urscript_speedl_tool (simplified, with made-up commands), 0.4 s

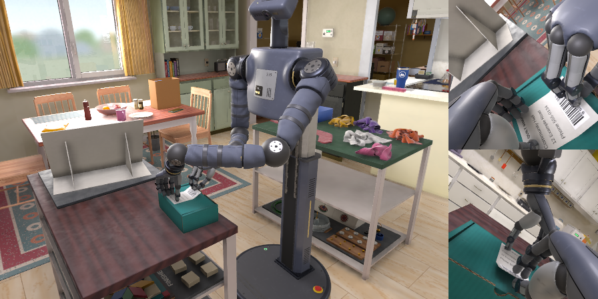R -121 557 1112, -46 83 -30, -71 -55 -45, 3, tips 14 35 124, 23 54 125, 6 54 125, -10 43 56, -22 42 51. L -200 565 1069, 0 100 -1, 52 0 -86, 41, tips 15 -18 125, 21 -75 125, 4 -74 125, -12 -75 122, -27 -77 109. Base. Camera 1468, -1 34 94, 100 2 0

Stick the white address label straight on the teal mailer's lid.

right: speedl(in_tool([0.001, -0.017, -0.007, 0.69, -0.01, 0.01]), a=5)
right: rq_move(208)
right: set_thumb([0.003, 0.000, 0.000])
right: set_index([0.003, 0.010, 0.000])
right: set_middle([0.000, 0.009, 0.000])
right: set_ring([0.001, -0.008, 0.016])
right: set_little([0.000, -0.004, 0.015])
left: speedl(in_tool([0.000, 0.000, 0.000, 0.00, 0.00, 0.00]), a=5)
left: rq_move(148)
left: set_thumb([-0.002, 0.000, -0.002])
left: set_index([0.000, 0.000, 0.000])
left: set_middle([0.000, 0.000, 0.000])
left: set_ring([0.000, 0.000, 0.000])
left: set_little([0.000, 0.000, 0.000])
set_base([0.000, 0.000, 0.000])
